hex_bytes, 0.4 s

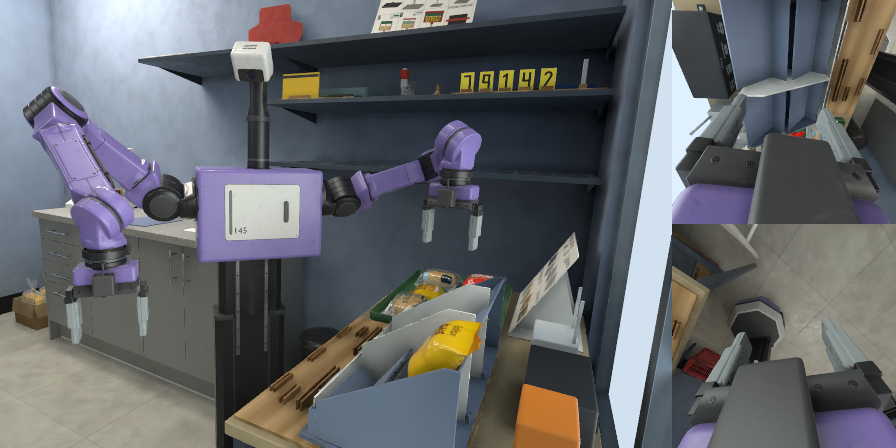R -390 328 693, 0 100 0, -94 0 -35, 94. L 255 183 886, 0 100 0, -80 0 60, 94. Base. Camera 1359, 1 17 98, 100 -3 0

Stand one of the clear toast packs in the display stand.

8008008008008008000007F480580280080080000A32D7C2959
